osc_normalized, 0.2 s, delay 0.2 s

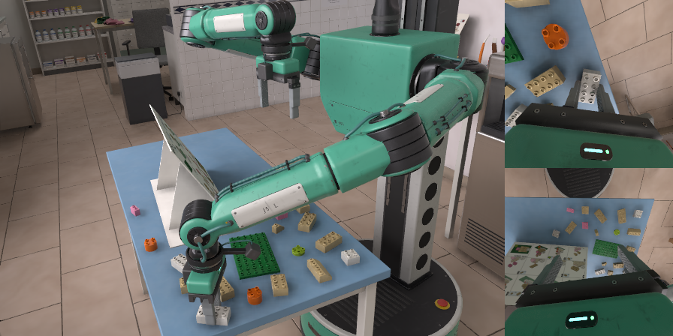R 425 -1 325, 0 0 -100, 0 100 0, 110. L 759 203 20, -1 0 -100, 69 72 0, 30. Base. Camera 1025 807 645, -48 -76 -43, -83 56 -6

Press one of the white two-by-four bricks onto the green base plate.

[0.000, 0.000, 0.000, 0.000, 0.000, 0.000, -1.00, -0.001, -0.001, 0.043, 0.000, 0.000, 0.000, 0.62, 0.000, 0.000, 0.000]
